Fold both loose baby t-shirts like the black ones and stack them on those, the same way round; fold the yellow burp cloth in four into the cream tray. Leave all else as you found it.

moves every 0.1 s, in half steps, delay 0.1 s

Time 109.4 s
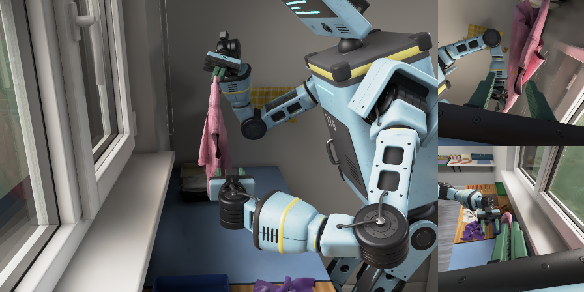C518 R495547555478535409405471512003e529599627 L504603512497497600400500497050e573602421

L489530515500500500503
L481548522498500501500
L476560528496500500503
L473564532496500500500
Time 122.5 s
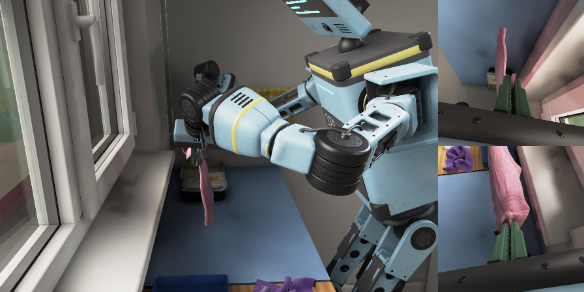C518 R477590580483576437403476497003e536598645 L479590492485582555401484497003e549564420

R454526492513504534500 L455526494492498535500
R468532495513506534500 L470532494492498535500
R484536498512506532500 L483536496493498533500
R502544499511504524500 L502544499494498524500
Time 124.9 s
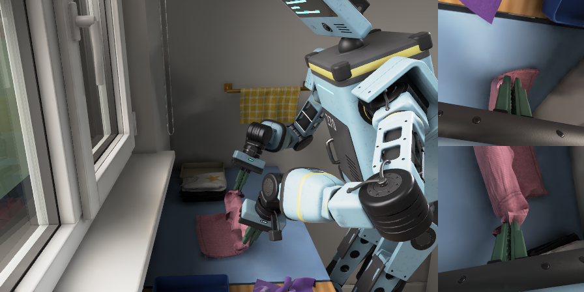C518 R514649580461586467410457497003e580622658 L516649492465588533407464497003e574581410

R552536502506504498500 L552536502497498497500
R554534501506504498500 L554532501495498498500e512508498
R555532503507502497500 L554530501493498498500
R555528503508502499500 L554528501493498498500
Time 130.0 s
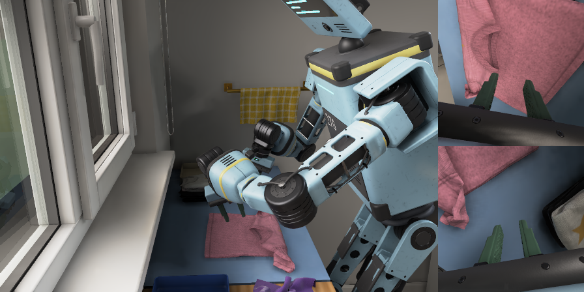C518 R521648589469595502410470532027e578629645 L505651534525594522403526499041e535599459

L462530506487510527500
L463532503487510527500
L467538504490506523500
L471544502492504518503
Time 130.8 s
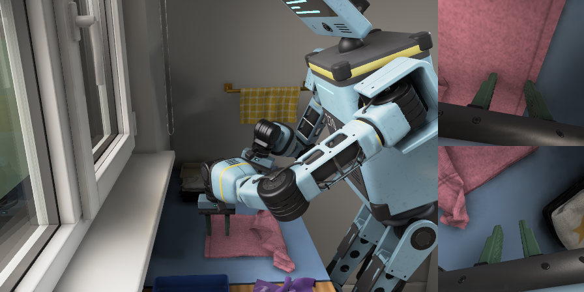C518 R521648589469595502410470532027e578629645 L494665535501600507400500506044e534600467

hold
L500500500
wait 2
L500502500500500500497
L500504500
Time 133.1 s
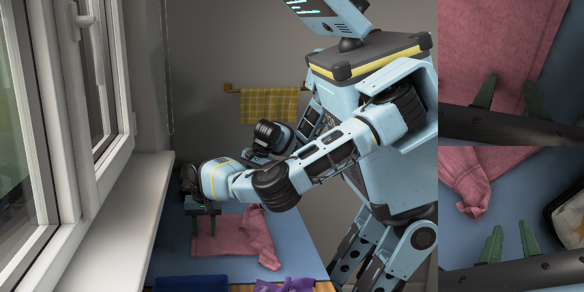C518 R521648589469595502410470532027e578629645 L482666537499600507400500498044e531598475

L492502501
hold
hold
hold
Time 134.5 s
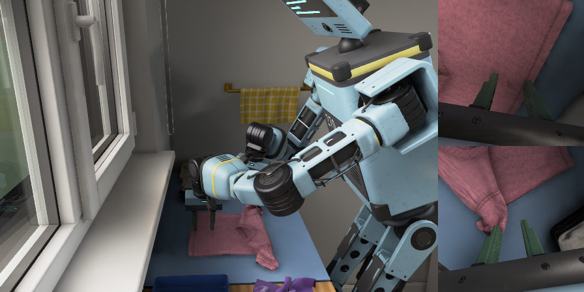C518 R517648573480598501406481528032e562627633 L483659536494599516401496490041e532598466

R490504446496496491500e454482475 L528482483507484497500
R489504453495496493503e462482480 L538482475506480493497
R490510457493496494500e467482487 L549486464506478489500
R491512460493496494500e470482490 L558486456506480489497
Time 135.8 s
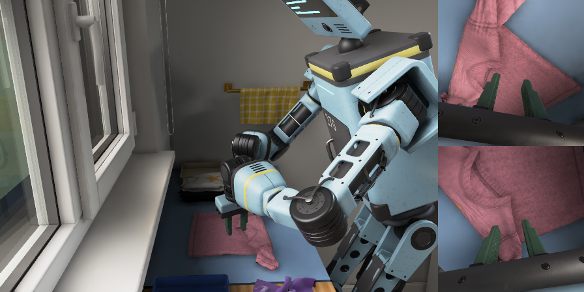C518 R513653555492599493403493523035e548621626 L507653519499597524408509461035e548601440

R502504493497500497500 L525502499496496501500
R503508490497500497500 L537508497495492504500
R505514490496502495500 L542514497495490504500
R505520490496502495500 L539520500495490504500
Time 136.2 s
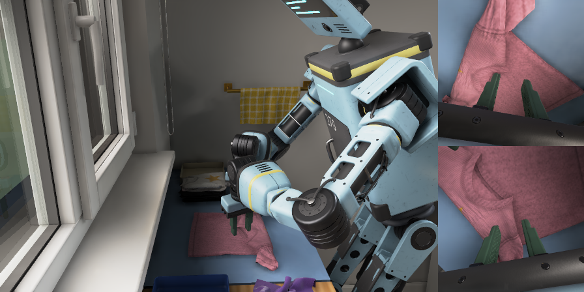C518 R514654553494599492403496523035e549621625 L514654518496598522410506457035e551602438

R503524492494500496500 L530524501493492505500
R504528494497500497500 L522528500495494504500
R503532497497502497500 L511530500497494503500
R503530497 L506530500
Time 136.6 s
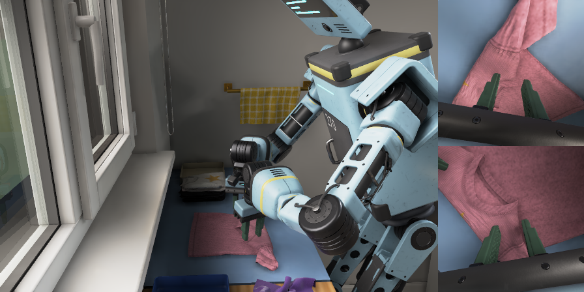C518 R515660552497599489403500524035e551623625 L519660518492598517413501451035e554606438

R502524499500500500500 L503524501
R500514500 L500514500
hold
hold
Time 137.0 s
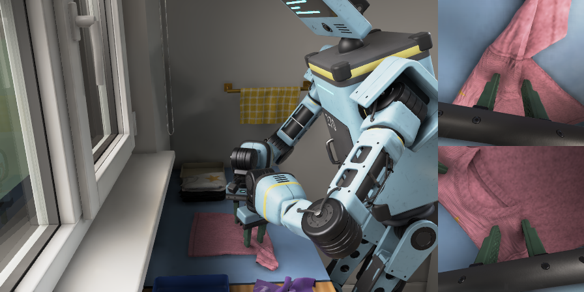C518 R515664552497599488403500525035e552624625 L520664518491598517413501451035e554607439

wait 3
R500502500 L500502500
R500504500
L500504500
R500504500 L500504500
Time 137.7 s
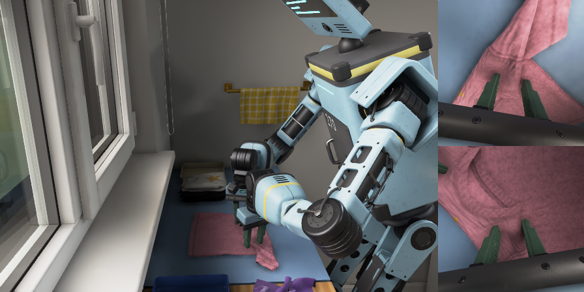C518 R515664552497599488403500525035e552624625 L520665518491598517413501451035e555607439

hold
R500504500 L500504500
hold
R502502499500500500495 L503504501500500500495
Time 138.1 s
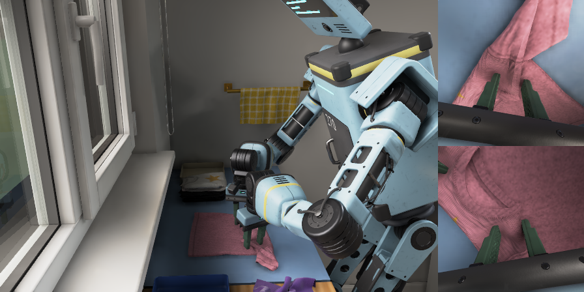C518 R515665552497599488403500524035e552624625 L520665518491598517413501451035e555607439

R504502499
R506504498500500500490 L505502502500500500494
R504502500 L505502502
R504502500500500500496 L505502502500500500495
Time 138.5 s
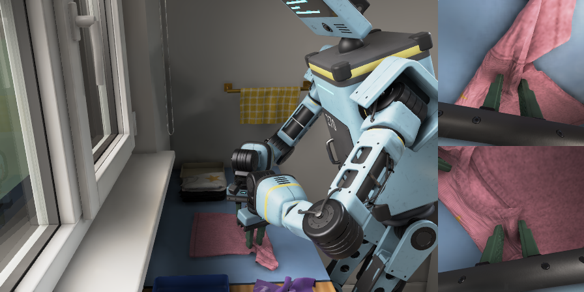C518 R516665551497599488403500524024e553624625 L521665519491598517413501450025e555607439

R506504498 L505502502
R506502498501500502494 L505504502500500500495
R506502500 L505504502
R504504500500500500496 L504502500498500501495
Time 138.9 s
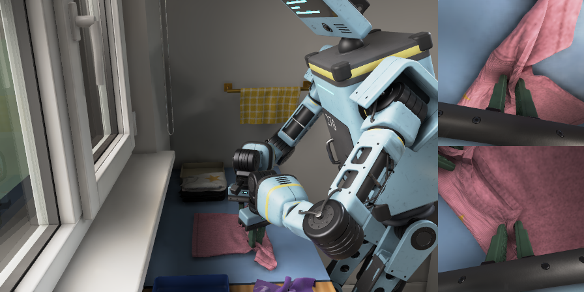C518 R517665551497599488403500524014e553624625 L522665519491598517413501451015e555608439

R506502498 L505502502
R506502498500500500497 L505504502500500500497
R506504500 L505504502
R504502500500500500495 L504504500500500500495
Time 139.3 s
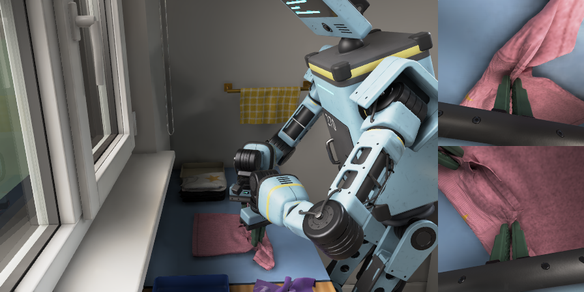C518 R518665551497599488403500524006e554625625 L523665520491598517413500451006e555608439

R506502500 L505502502
R504504500 L505502502
hold
L502504499
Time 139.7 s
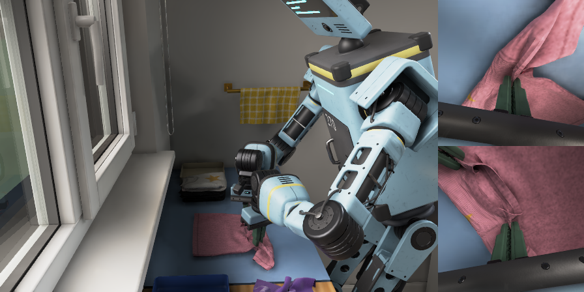C518 R519665551497599488403500524004e554625625 L523665520490598517413500451003e555608439

hold
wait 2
R503492501501498502500 L502494499500504494500
R504480500501494504500 L504484500502508489500
R509468501501492508500 L507472502503514486500
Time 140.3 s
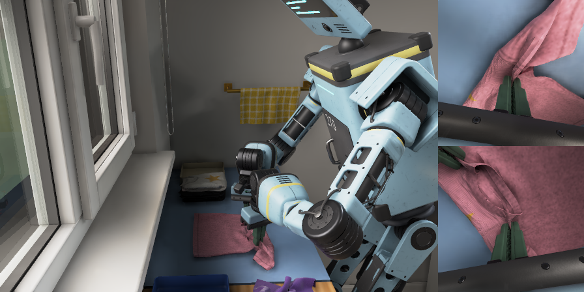C518 R519663551496599488403498522003e554625625 L524664520495598518412504453002e554608439

R515460501500488511500 L513464499502520484500
R524460502501488513500 L522462500503520492500
R530462501502488510500 L529466502504518505500
R539468502502486510500 L535472502504518511500
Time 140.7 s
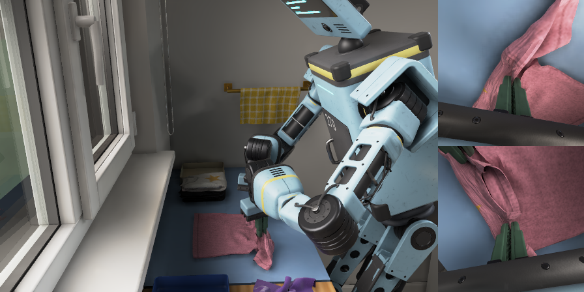C518 R524654551488599488401490514003e553624627 L528656521502598520406509467002e553604437

R542474503502486512500 L537478503502520512500
R546484504502488512500 L542486503502520510500
R546492504502488510500 L542492503502520510500
R548500503502486510500 L542498503502520512500
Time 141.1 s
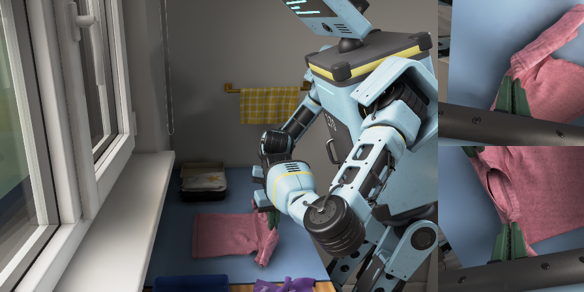C518 R534650552481597487402481504003e555625630 L537652521497597522402501481002e555604435

R549508505504486511500 L542504503502520512500
R546518504504486511500 L542514503502520512500
R542526503502486512500 L537524503502520512500
R533534502505486513500 L529530502501522513500
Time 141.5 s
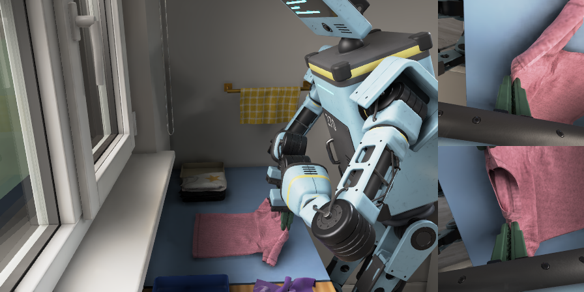C518 R544654553473596487404472493003e559626633 L546655522491597525400492497002e560606433

R522540502505486513500 L520534501501522513500
R513536501504488509500 L511532500502516512500
R507528502502492506500 L506526500501512508500
R503516501501496504500 L502514499
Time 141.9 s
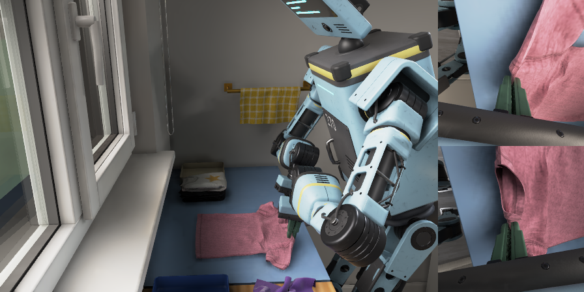C518 R548661553467594487408466484003e562627635 L549662522486595527402483510002e563607431

L500504500
hold
hold
R504506500498500501500 L504504500501500502500
R507510502498500501517 L507508502503500501517
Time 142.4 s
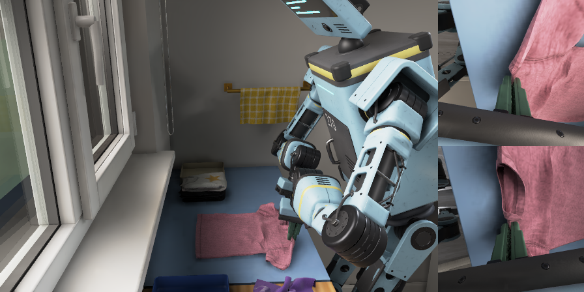C518 R548662553467593487408465483003e562627636 L549662522486595527402483510002e564608431

R505508502 L507506502
hold
hold
hold
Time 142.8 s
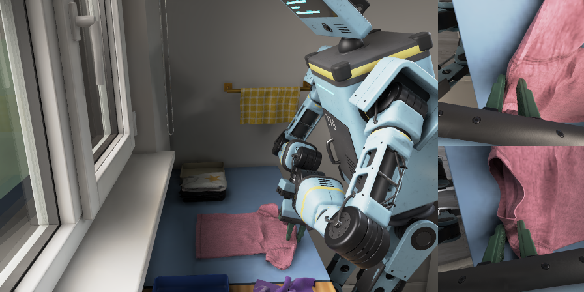C518 R549663553466593487408464483020e563627636 L550664522486595528402483510019e565608431

hold
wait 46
R513500501 L511500500500500496500
R525496503499502498500 L521496498498502490500
R528484506499508496500 L523486498499506487500
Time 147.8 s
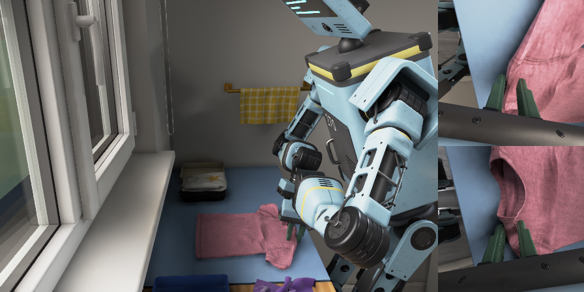C518 R551663554467593487408465484020e564627636 L552663522488595528402485510019e565608431

R522472507496514495503 L518474502499510487503
R514468508493520492500 L509466501499514492500
R505470509492524490500 L503462501499516496504
R499474513492526490500 L496464501498518501500e470478505
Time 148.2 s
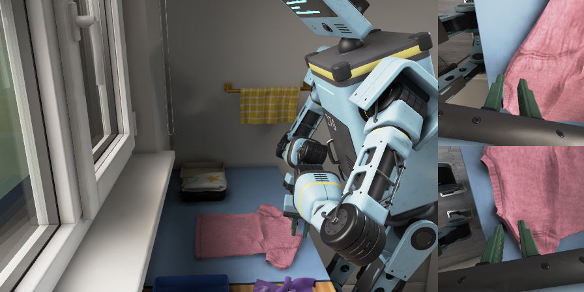C518 R555657555470594487405469496023e568629636 L555657522498596527402492519024e561605431

R496478517493528492500 L493468503497520503500
R491484521493530492500 L486470503498520505500
R485488523493528492504 L481470505498520505503
R480488527493528492500 L475474507498518505500
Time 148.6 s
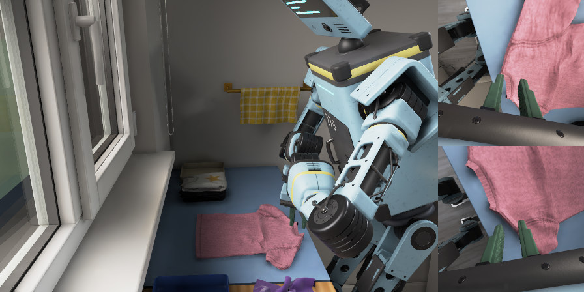C518 R553653559473595487405476519023e571630638 L552650523499597526406490533027e554601433

R476492528493528492500 L471478509498518505500
R477496524493522494500 L473484508497516503500
R481498518496516495500e501492519 L477490507499510503500
R491498510e498494511
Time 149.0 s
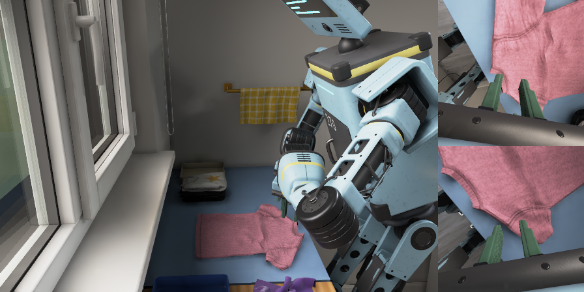C518 R549651565476596487409482537027e573629642 L547646525499597524411488545027e549598435

R497500503e498498505 L496500500500502500500
R500500500500500500500
R500500500
R500500500500502500500 L498498501
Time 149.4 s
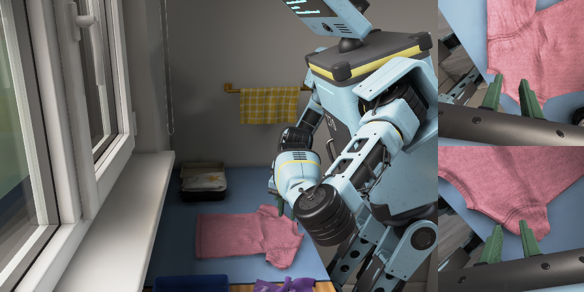C518 R548651566477596487410483539027e572628643 L546645525499597525412488546027e549597435

R497500503499506498500 L487496505497506503500
R494500507499512496500 L471494513496514506500
R490502512497520493500 L453492522493522509500
R489502515496526491500 L440492529492526512500
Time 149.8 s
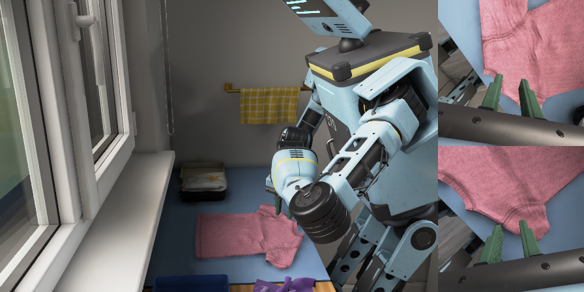C518 R547651567478597488412486546027e574629643 L541644527498597522416486553027e544596440

R487500518498528490500 L434492534490530512500
R489500517498530490500 L433494536490530512500
R489502515496530491500 L433496538492530512500
R489502515496528491500 L434498540492530512500
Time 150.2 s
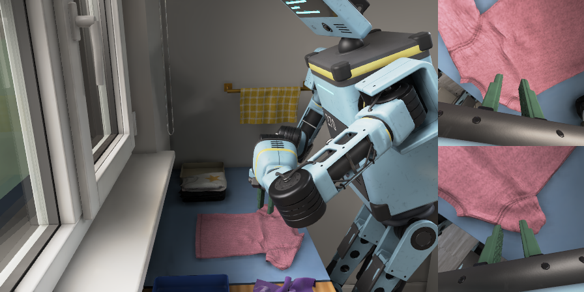C518 R544651570483598490424493564027e576630642 L526643534494599516432484571027e535592451

R489502517498530490500e496498501 L433500543490530512500
R489502517501532491500e484492508 L432502547489530511500
R489502515502532493500e480490510 L432506552490530508500
R490504514502532493500e482490509 L431510556490530508500
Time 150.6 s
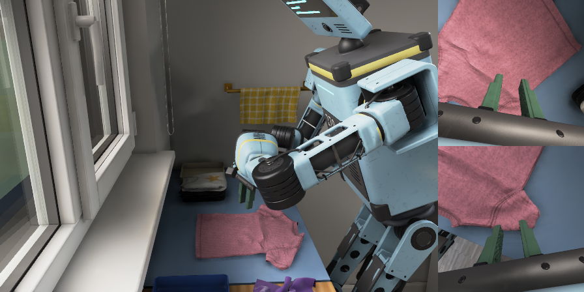C518 R542652574488599493440499580027e574629643 L511643544489599510451486586027e527587465

R491506516502532493500e485490510 L432516558488530509500
R491508516502532493500e485488512 L431518561488530509500
R491508516502534493500e486488514 L432522558490530508500
R491510516501534491500e486488514 L434526553490530508500
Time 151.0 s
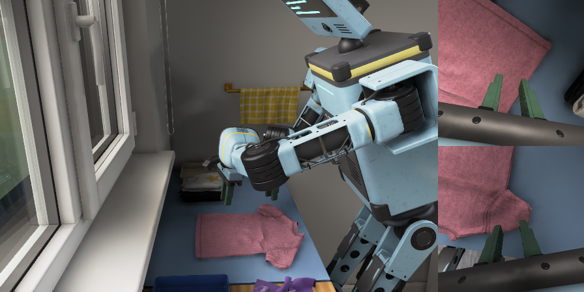C518 R540653577492600497462500593027e571626646 L496647557486599505473492596027e523585483

R489514517501532491500e489488515 L438534545489528506500
R489518517502530493500e489486515 L443538537491524505500
R492520514502522495500e492488512 L456542525493518505500
R495518510502516495500e495492508 L469540514494512502500
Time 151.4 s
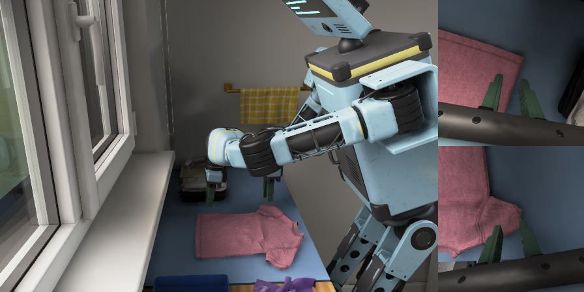C518 R538657581498600499485500599027e568624649 L483654566483598501493498600027e525585499

R498510505e497496503 L485526506
Re498498501
R500500500500500500500
hold
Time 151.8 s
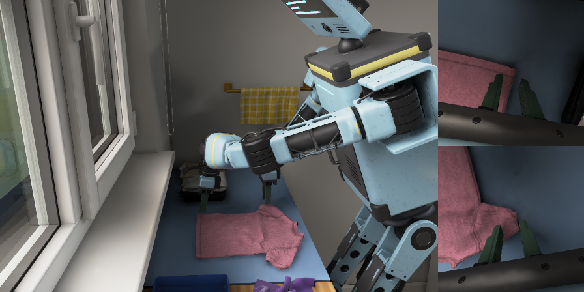C518 R537659582500600500490500600027e568623650 L480659567482598499497500600027e526586503

L500502500
R500508500 L500508500
R502514499e495492508 L497514499
R502518499e492488512 L497518499
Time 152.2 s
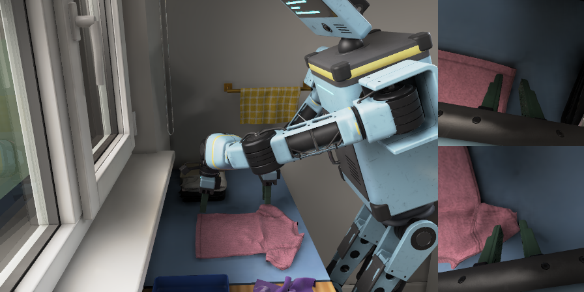C518 R537660582500600500490500600027e568623650 L480660567482598499497500600027e526587503

R501518502e493490509 L499518498
R501518502 L499518498
R500516500 L499516498
R500510500 L500510500
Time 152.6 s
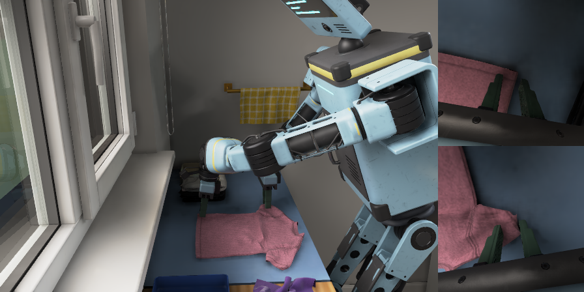C518 R537664582500600500490500600027e567622652 L480664567482598499497500600027e527588504

hold
hold
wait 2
R500502500
R500504500 L497504499
